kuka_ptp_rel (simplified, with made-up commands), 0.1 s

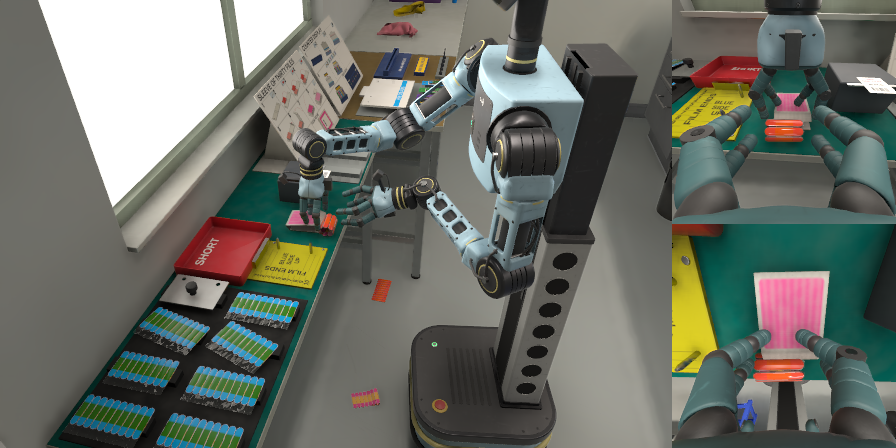R joints 43 4 -42 73 30 -103 136, 516 -58 839, 0 0 -100, -12 -99 0, 24, tips 19 -21 131, 19 20 131, -19 51 132, -19 -43 133. L joints -3 8 -61 108 -62 -61 158, 426 -40 881, 95 -11 -31, -11 -99 0, 65, tips 19 39 131, 19 -42 131, -19 -39 131, -19 40 131. Torso joints 712. Base. Camera 335 1083 1675, 9 -79 -60, -100 -8 -3

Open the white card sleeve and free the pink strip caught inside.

R: GRIP(24.8)
R: SET_middle({middle_x 0.0, middle_y 1.6, middle_z -0.2})
R: SET_ring({ring_x 0.0, ring_y -1.6, ring_z -1.0})
L: PTP_REL {A1 0.30, A2 -0.22, A3 0.23, A4 -0.47, A5 0.21, A6 0.25, A7 0.01}
L: GRIP(44.5)
L: SET_thumb({thumb_x 0.0, thumb_y -3.2, thumb_z 0.1})
L: SET_index({index_x 0.0, index_y 2.5, index_z 0.0})
L: SET_middle({middle_x 0.0, middle_y 3.0, middle_z 0.0})
L: SET_ring({ring_x 0.0, ring_y -2.8, ring_z 0.0})
